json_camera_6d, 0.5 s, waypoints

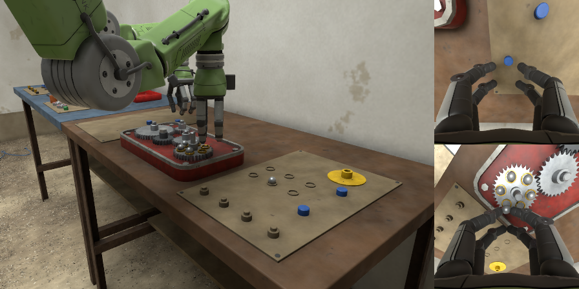R -13 -21 728, 1 94 33, 3 -33 94, 11, tips 18 -14 146, 18 13 146, -18 7 145, -18 -8 144. L -123 -124 1135, 1 95 32, -62 -25 74, 36, tips 19 26 147, 18 -26 146, -18 -26 147, -18 25 147. Base. Camera 1082, -1 -95 -32
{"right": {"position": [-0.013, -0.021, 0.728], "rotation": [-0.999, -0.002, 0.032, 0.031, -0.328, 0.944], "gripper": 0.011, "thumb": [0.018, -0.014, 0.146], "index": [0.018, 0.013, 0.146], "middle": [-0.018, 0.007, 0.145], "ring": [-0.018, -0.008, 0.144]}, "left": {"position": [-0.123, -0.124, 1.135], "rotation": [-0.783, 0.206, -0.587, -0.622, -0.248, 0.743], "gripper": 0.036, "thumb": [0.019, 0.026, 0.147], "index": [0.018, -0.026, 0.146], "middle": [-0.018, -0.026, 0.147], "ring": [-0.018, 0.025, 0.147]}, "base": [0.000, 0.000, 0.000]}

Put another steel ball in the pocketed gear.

{"right": {"position": [-0.014, -0.004, 0.733], "rotation": [-1.000, 0.001, 0.031, 0.029, -0.326, 0.945], "gripper": 0.000, "thumb": [0.018, -0.010, 0.145], "index": [0.018, 0.008, 0.144], "middle": [-0.018, 0.007, 0.144], "ring": [-0.018, -0.008, 0.144]}, "left": {"position": [-0.122, -0.124, 1.135], "rotation": [-0.784, 0.206, -0.585, -0.621, -0.247, 0.744], "gripper": 0.036, "thumb": [0.019, 0.026, 0.147], "index": [0.018, -0.026, 0.147], "middle": [-0.018, -0.025, 0.147], "ring": [-0.018, 0.026, 0.147]}, "base": [0.000, 0.000, 0.000]}
